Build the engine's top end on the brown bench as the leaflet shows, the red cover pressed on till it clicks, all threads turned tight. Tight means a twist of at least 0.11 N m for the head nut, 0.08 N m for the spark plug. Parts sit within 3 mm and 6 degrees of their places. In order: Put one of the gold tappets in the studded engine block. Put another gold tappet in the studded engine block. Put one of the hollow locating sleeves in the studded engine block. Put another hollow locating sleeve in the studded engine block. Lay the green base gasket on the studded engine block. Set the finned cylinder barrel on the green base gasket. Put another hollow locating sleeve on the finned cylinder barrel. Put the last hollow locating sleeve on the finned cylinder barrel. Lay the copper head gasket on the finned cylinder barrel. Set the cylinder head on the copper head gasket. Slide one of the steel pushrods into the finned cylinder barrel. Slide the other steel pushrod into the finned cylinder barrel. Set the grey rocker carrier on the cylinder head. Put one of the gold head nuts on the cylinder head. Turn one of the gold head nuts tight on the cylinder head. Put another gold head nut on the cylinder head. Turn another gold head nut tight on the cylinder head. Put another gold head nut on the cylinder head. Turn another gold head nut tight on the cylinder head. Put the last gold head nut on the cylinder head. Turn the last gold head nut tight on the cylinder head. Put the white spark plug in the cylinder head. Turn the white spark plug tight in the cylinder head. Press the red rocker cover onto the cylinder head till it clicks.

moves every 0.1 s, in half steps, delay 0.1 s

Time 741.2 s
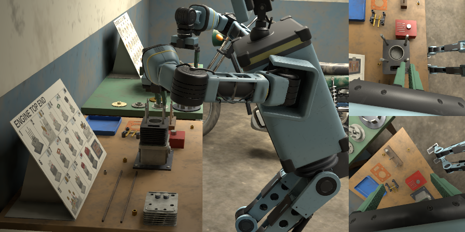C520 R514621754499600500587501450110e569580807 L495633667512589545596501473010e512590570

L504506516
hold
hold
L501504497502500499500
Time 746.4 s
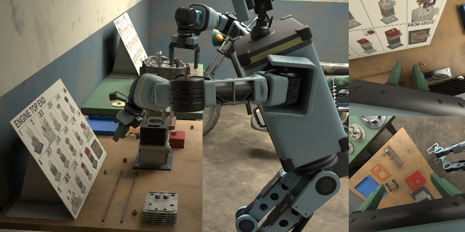C520 R514621754500600500587501450110e569580807 L451671645457589516534499594027e510604572

L452574469500440500500
L466552478500458500500
L482526487499478503500
hold
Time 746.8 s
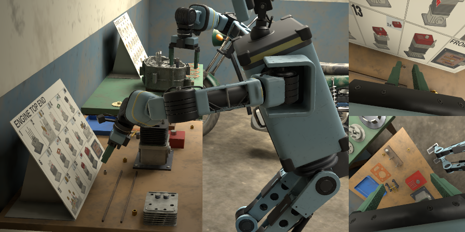C520 R514621754500600500587501450110e569580807 L442686639454589498495499600027e508612579

hold
L503500501500500500500
hold
L500504500
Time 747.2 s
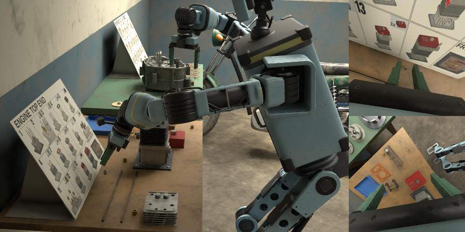C520 R514621754500600500587501450110e569580807 L442686639453588498494500600027e508612579

L498520501
L499536503e498514511
L501542502e498516511
L500534500
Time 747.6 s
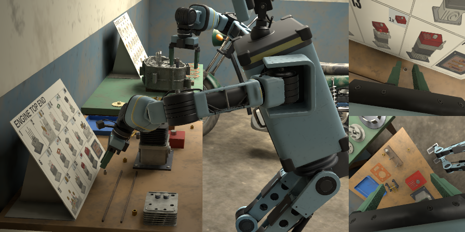C520 R514621754500600500587501450110e569581807 L442692639453588498494500600027e508615581

L502520499
hold
hold
L500500500500500500473
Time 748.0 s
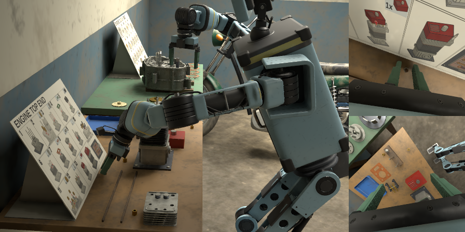C520 R514621754499600500587501450110e569581807 L442695639453588498494500600027e508616582

hold
hold
hold
hold
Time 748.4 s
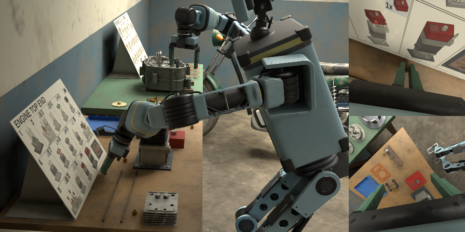C520 R514621754500600500587501450110e569581807 L442695639453588498494500600010e508616582

hold
L500468500
L500436500
L500414500
L501412502
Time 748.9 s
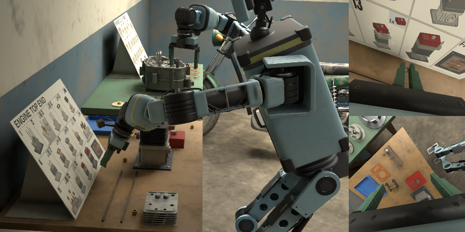C520 R514621754500600500587501450110e569581807 L442683639453588498494499600010e508610579

L501422502e499454492
L500442500
L500468500
L499490498
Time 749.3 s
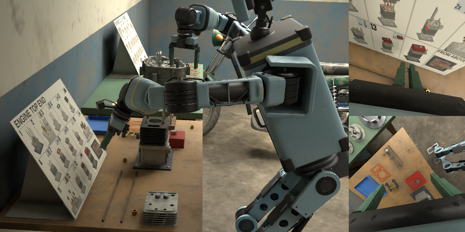C520 R514621754500600500587501450110e569581807 L442670639453588497494500600010e508603577

hold
hold
B501500500
B509500500
B521501500
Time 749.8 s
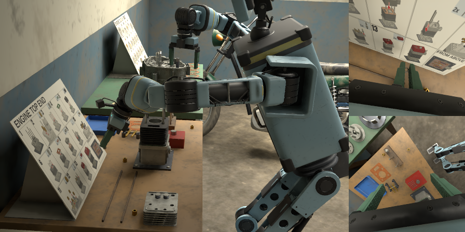C520 R514621754499600500587501450110e568581807 L442670639453588497494500600010e507603577

B527501499
B522500499
B510500500
hold
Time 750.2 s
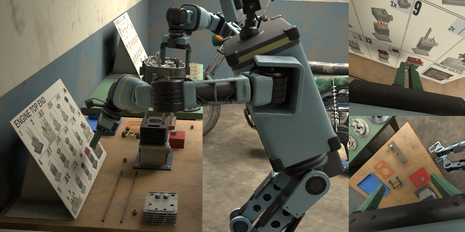C520 R502622755500600500587500450110e559581807 L430671639454589497494500600010e498603578

hold
hold
hold
hold
